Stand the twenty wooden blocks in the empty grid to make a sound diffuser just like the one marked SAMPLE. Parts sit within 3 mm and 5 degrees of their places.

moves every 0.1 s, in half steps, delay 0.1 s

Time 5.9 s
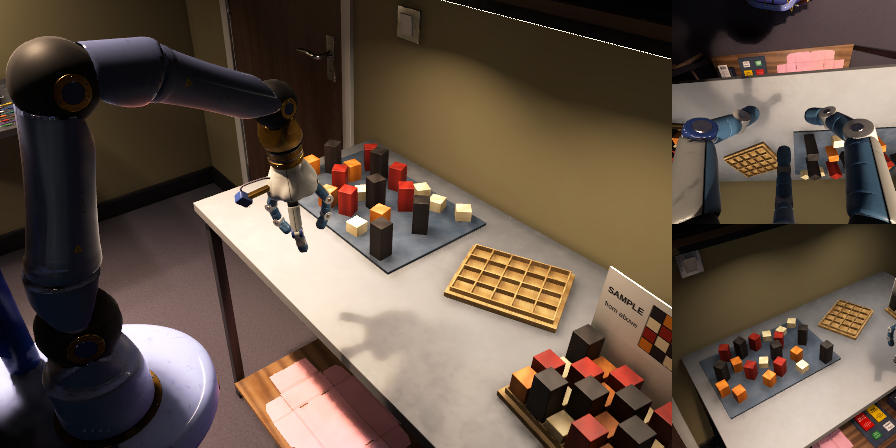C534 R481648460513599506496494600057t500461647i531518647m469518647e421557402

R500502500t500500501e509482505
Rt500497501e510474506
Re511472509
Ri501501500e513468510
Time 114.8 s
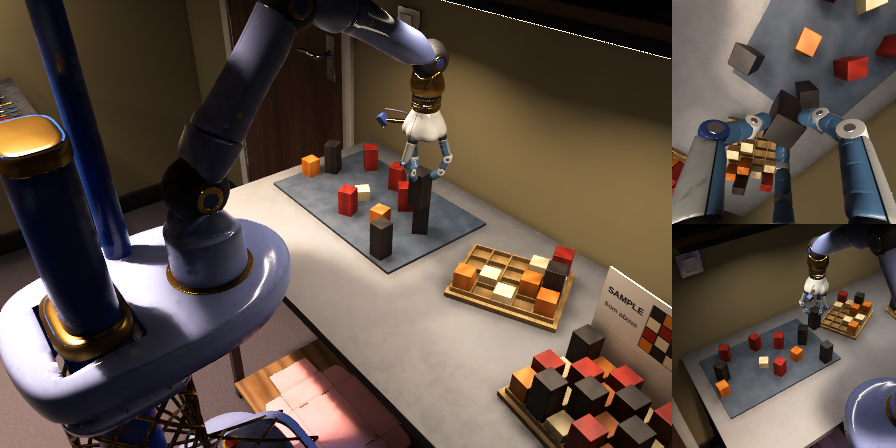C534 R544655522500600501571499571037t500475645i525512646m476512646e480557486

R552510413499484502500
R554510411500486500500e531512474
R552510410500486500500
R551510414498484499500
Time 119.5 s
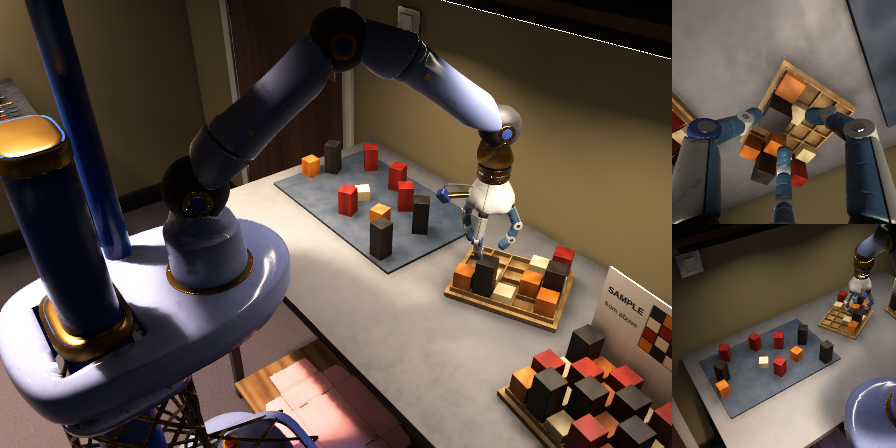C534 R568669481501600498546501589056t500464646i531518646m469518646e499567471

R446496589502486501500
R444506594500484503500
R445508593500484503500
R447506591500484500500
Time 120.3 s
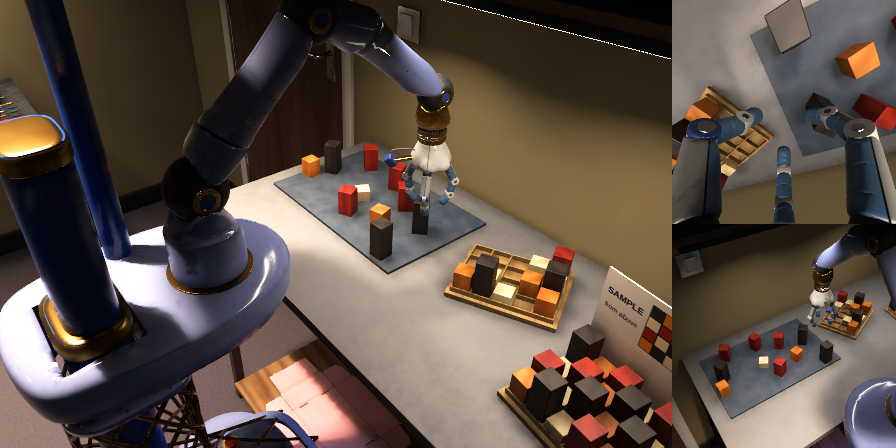C534 R546670518501600499526501597056t500464647i531518646m469518646e487562486

R447508591500484500500
R445508593500484500500e478512547
R445508593502484501500e479514545
R445506593502484501500
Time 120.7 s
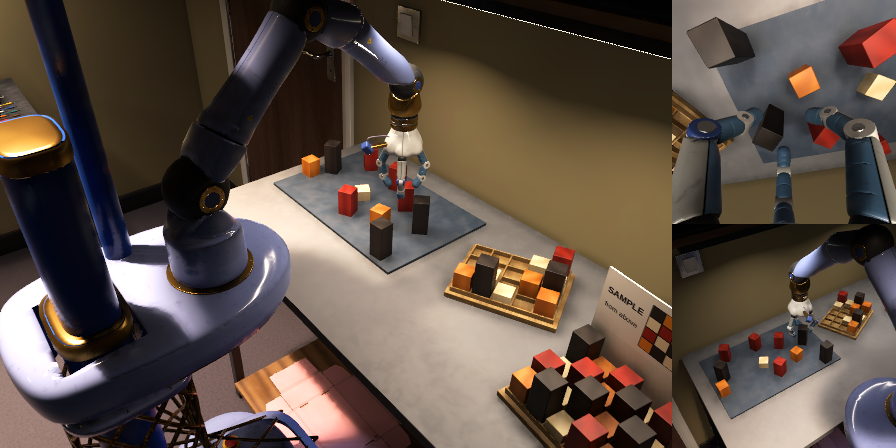C534 R532672541501600499512501599056t500464647i531518646m469518646e482564495

R445508590502484501500
R444508592502484501500
R448508590503484500500
R451510580503486500500
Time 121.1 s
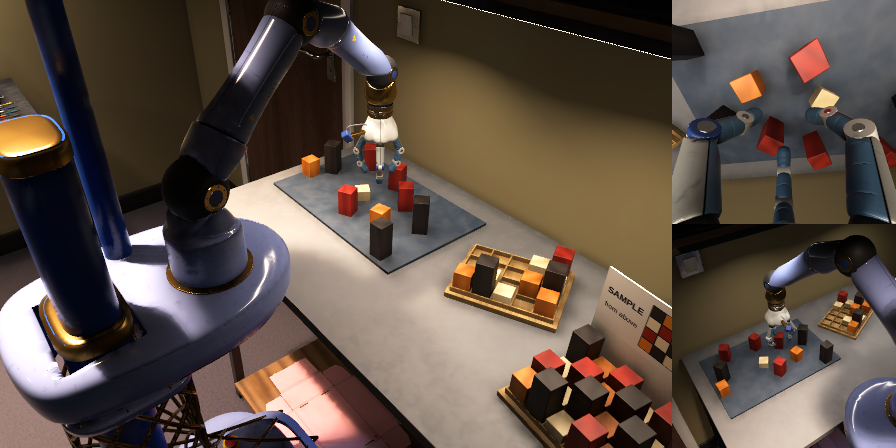C534 R521673559500600499502501600056t500464647i531518646m469518646e479568505

R459512568500488500500
R473520546
R486528522
R496518507503500500500
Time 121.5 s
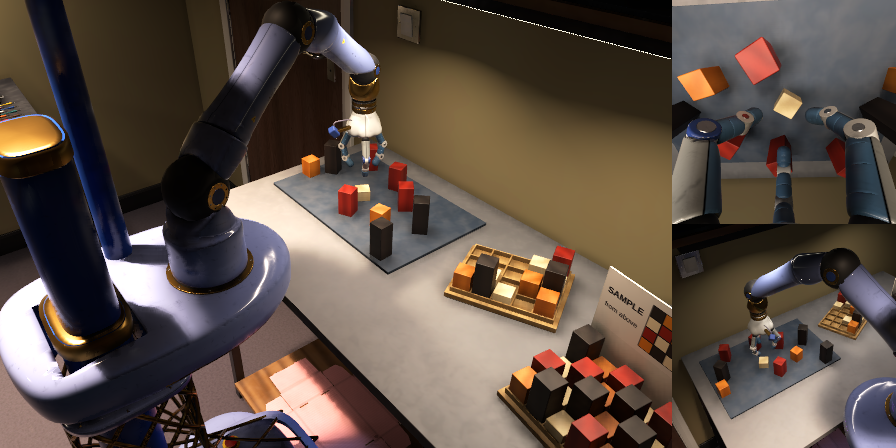C534 R512678574500600499493501600056t500464647i531518646m469518646e476575513

R500506500
hold
hold
hold
hold
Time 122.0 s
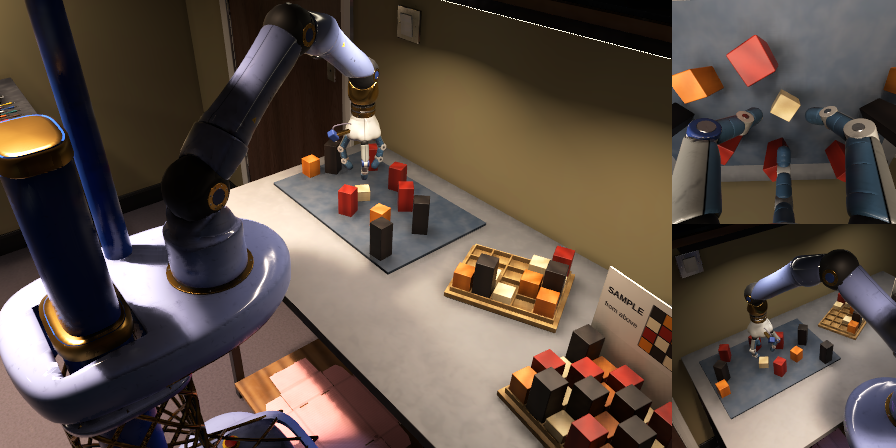C534 R512679574500600500493500600056t500464647i531518646m469518646e476576514

hold
R500522500
R500544500
R500556500
R500556500
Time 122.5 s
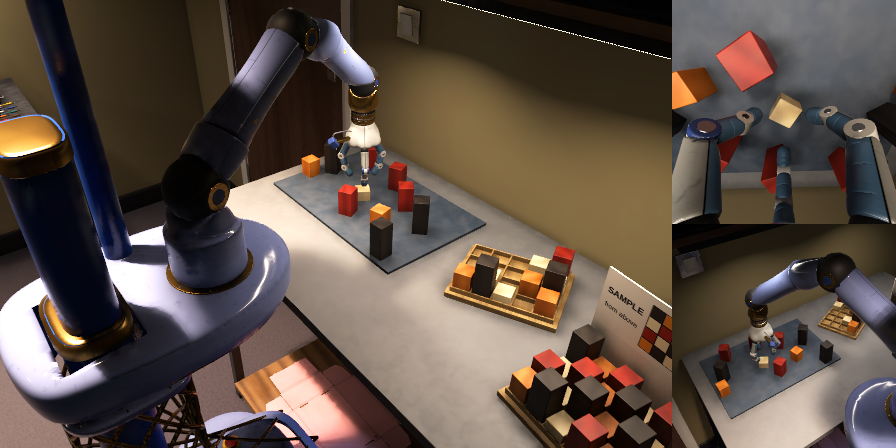C534 R512686575500600500493500600056t500464647i531518646m469518646e477578515

R500548500
R500536500
R498520499
hold
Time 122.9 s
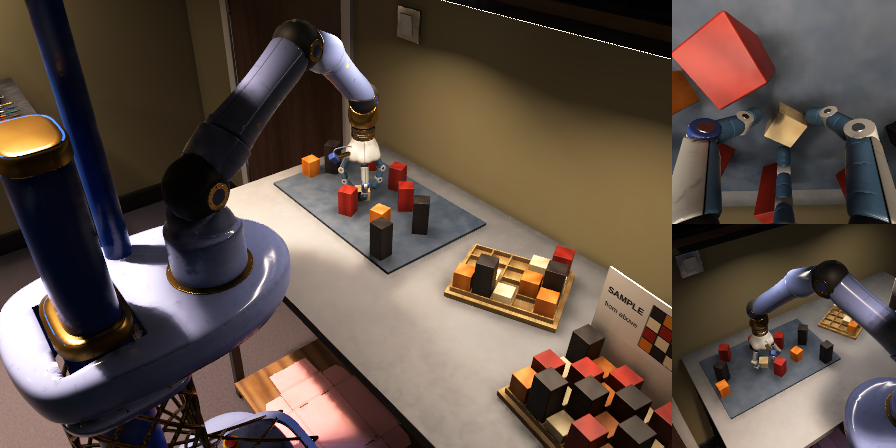C534 R512695575500600500493500600056t500464647i531518646m469518646e479584518

hold
hold
Rt500505500i496498500m505498500
Rt500511500i491495500m510495500
Rt500512500i490494500m510494500
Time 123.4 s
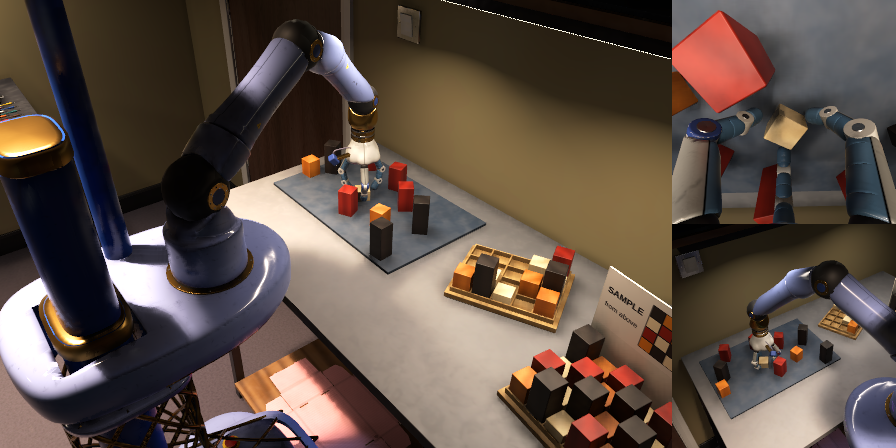C534 R512695575500600500493500600054t500465647i531518646m469518646e479584518

Rt500502499i497498499m503498499
Rt500503498i494497497m506497497
Rt500506497i488494495m512494495
Rt500509497i486493495m514493495
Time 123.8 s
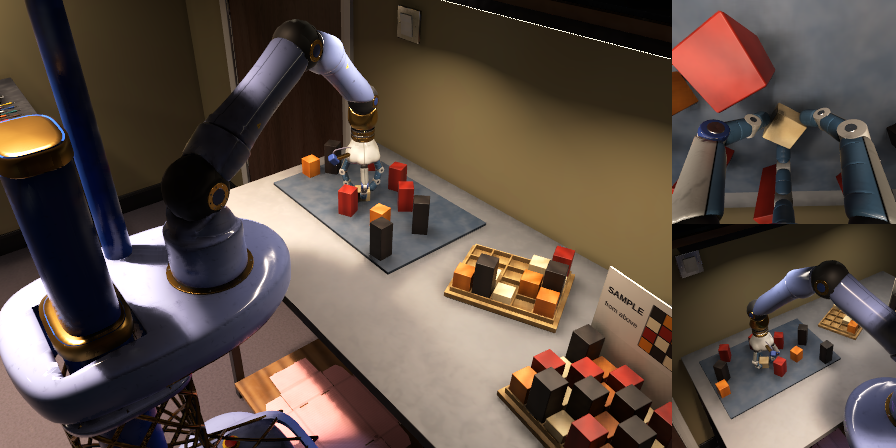C534 R512695575500600500493500600040t500473646i526514646m475514646e479584518

Rm513494495
R500486500
R500460500
R507436492500498500500i487495495m513494495
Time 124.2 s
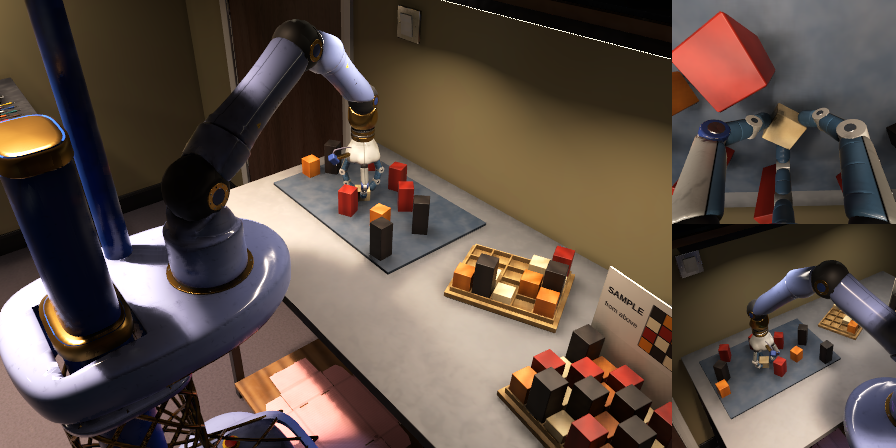C534 R512694575500600500493500600037t500475645i525512646m476513646e479584518

R518422479500496500500
R534426458500488500500
R551448436499476502500
R564464423499470502500
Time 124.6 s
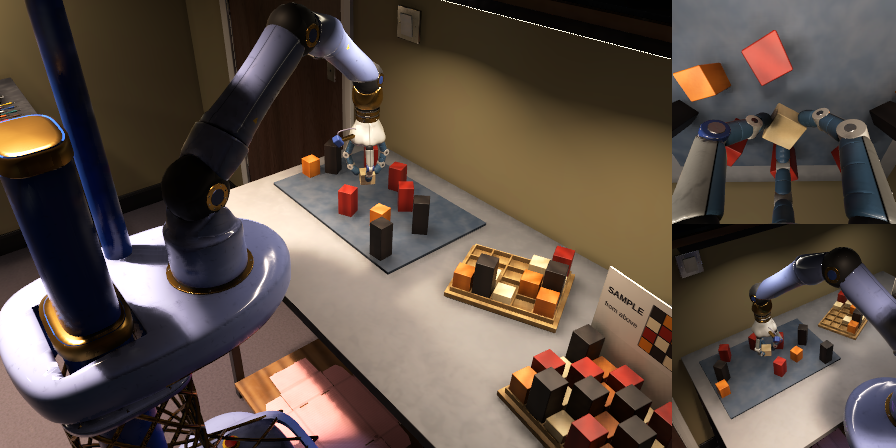C534 R516679570501600501488499599037t500475645i525513646m476512646e479574511

R567468418499468502500
R565470416500468500500
R568474416500468500500
R568484416497468500500m514495495
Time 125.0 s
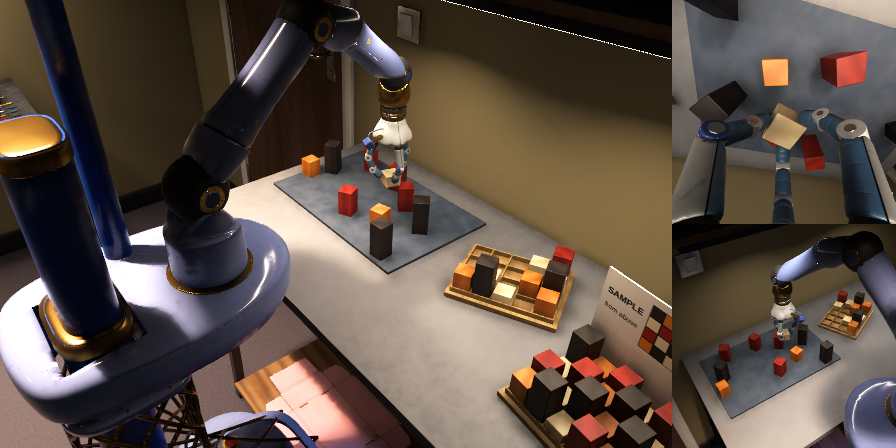C534 R530672552500600501465499594037t500475645i525513646m476512646e485568498

R568492416498466499500
R569498415500466500500
R569500415500466500500e531508458
R568508416500468500500
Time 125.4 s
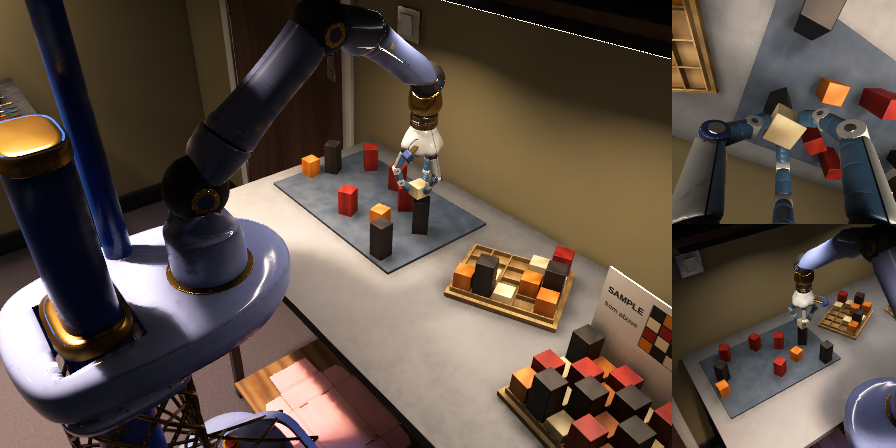C534 R543670536500600500445500583037t500475645i525513646m476513646e492567487

R567520418500468500500
R565530419498470499500
R564536421498470499500
R559536427500470500500
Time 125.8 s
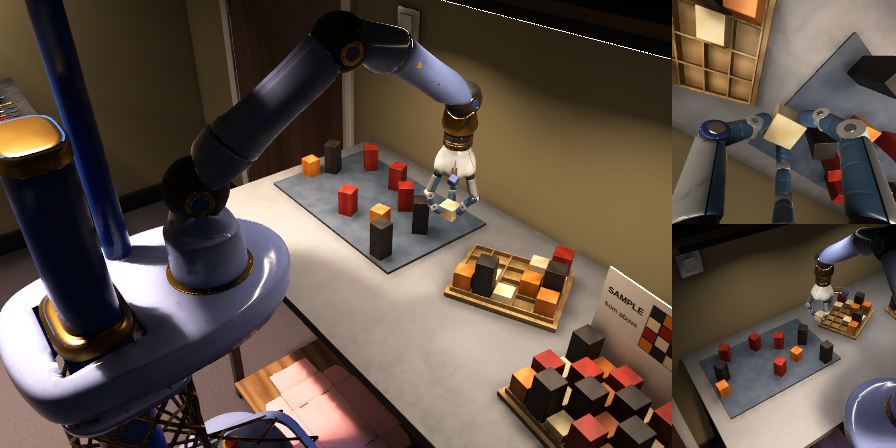C534 R560674515500600500424500565037t500475645i525513646m476513646e500572478

R552534434500474500500
R541532451500482497500
R524532473500492497500t500506498i486496495m514496495
R511526488
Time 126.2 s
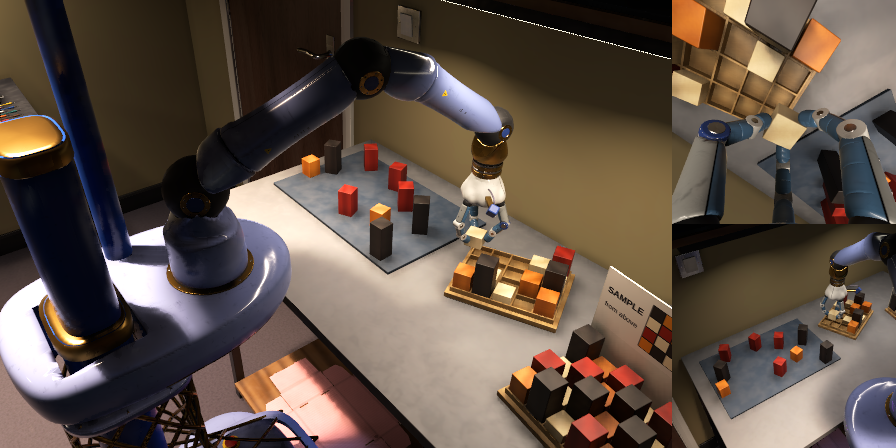C534 R572681501499600500413499550037t500475645i525513646m476513646e508580470

hold
R500502497
hold
hold
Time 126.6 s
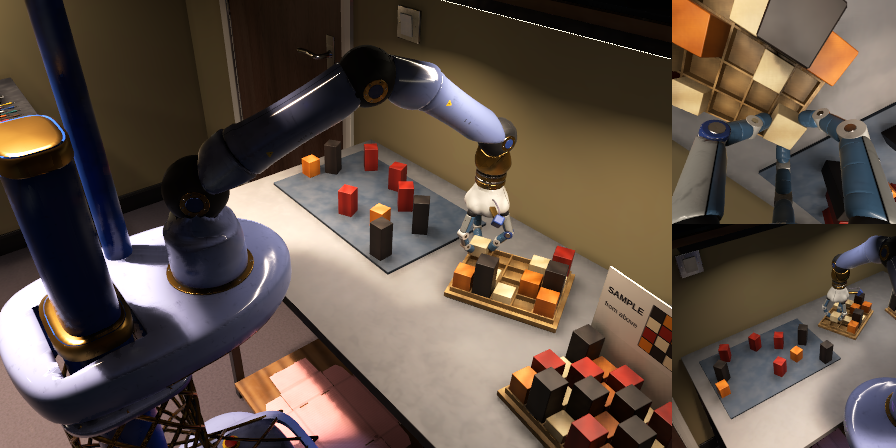C534 R574685499500600500413500549037t500476645i524513646m476513646e510582470

hold
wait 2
R497510500
R496522499
R497524500
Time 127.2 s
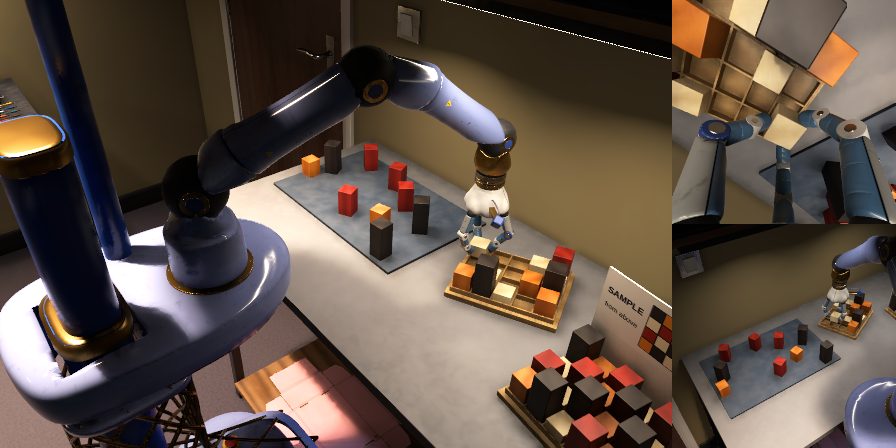C534 R573686499500600500413500549037t500476645i524513646m476513646e510582470

R500520500
R500514500500498500500m515497495
R500508500
R500508500
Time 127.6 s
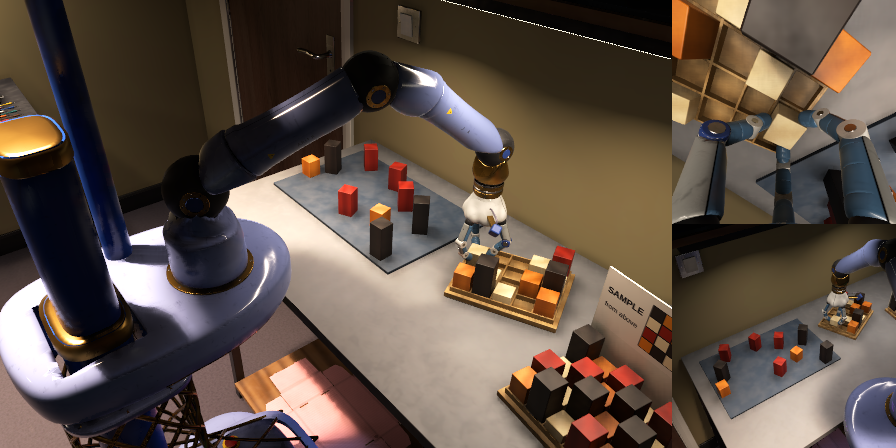C534 R573690499500600500412500548037t500476645i524513646m476513646e511584470

R500510500
R500512500t500505498
R499514502
Ri485496495
